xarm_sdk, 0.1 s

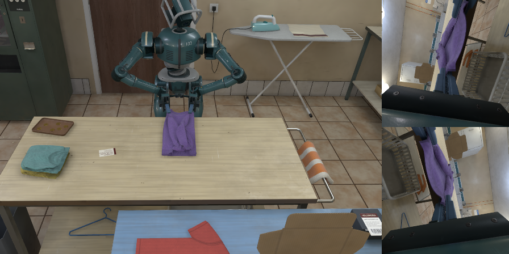R 495 -67 874, 97 21 -12, 13 0 99, 4. L 494 64 873, 97 -21 -12, -13 0 -99, 4. Base. Camera 2238 -36 2050, -80 5 -59, 4 100 3
right.set_servo_cartesian([495.4, -66.9, 873.9, 97.1, -1.8, 101.8])
right.set_gripper_position(32)
left.set_servo_cartesian([494.4, 64.4, 872.8, -97.0, -1.6, -101.9])
left.set_gripper_position(27)
base.move(0.0, 0.0, 0.0)

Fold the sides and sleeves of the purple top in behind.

right.set_servo_cartesian([491.2, -66.8, 890.4, 102.6, -3.0, 101.5])
right.set_gripper_position(2)
left.set_servo_cartesian([491.4, 64.7, 888.9, -102.8, -2.9, -101.7])
left.set_gripper_position(4)
